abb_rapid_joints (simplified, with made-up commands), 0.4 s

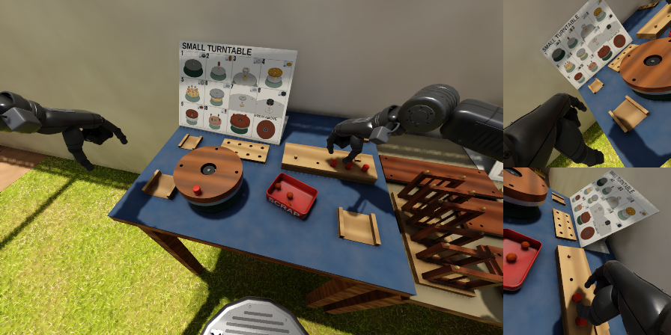R joints 105 55 -96 100 91 -52 5, 556 -199 78, 0 0 -100, 75 66 0, 19, tips 15 23 124, 15 71 125, 6 43 74, -10 40 66, -21 39 59. L joints 107 90 -81 115 92 -69 9, 443 397 152, 0 0 -100, -96 30 0, 56, tips 15 2 124, 15 -95 125, 6 -44 74, -10 -40 66, -21 -39 60. Torso joints 186. Base. Head 6 40. Camera 155 9 465, 65 7 -76, 10 -100 -2
T_ROB_R: MoveAbsJ [105.5,54.8,-95.6,100.1,90.7,-52.2,4.5], v10, fine, tool0;
T_ROB_R: g_MoveTo 18.7;
T_ROB_R: Set_thumb [14.8,23.1,124.3];
T_ROB_R: Set_index [15.2,70.6,125.4];
T_ROB_R: Set_middle [6.1,43.0,74.0];
T_ROB_R: Set_ring [-9.9,40.1,65.9];
T_ROB_R: Set_little [-21.3,39.4,59.2];
T_ROB_L: MoveAbsJ [107.4,89.8,-81.0,114.6,91.8,-69.0,8.9], v10, fine, tool0;
T_ROB_L: g_MoveTo 56.3;
T_ROB_L: Set_thumb [14.5,1.8,124.4];
T_ROB_L: Set_index [15.4,-95.4,125.5];
T_ROB_L: Set_middle [6.4,-43.7,74.0];
T_ROB_L: Set_ring [-9.7,-40.0,66.4];
T_ROB_L: Set_little [-21.0,-39.3,59.9];
Set_torso [186.1];
Set_base [0.0,0.0,0.0];
Set_head [5.7,40.2];

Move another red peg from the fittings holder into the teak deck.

T_ROB_R: MoveAbsJ [102.5,54.9,-96.5,100.5,87.9,-49.3,5.3], v80, fine, tool0;
T_ROB_R: Set_thumb [15.0,23.4,124.3];
T_ROB_R: Set_index [15.1,70.9,125.4];
T_ROB_R: Set_middle [6.0,43.2,74.3];
T_ROB_R: Set_ring [-10.0,40.1,65.8];
T_ROB_R: Set_little [-21.0,39.5,58.8];
T_ROB_L: g_MoveTo 56.2;
T_ROB_L: Set_thumb [14.6,1.8,124.5];
T_ROB_L: Set_index [14.9,-95.1,125.3];
T_ROB_L: Set_middle [6.4,-43.7,74.1];
T_ROB_L: Set_ring [-9.7,-39.9,66.4];
T_ROB_L: Set_little [-21.6,-39.4,59.2];
Set_base [0.0,0.1,0.0];
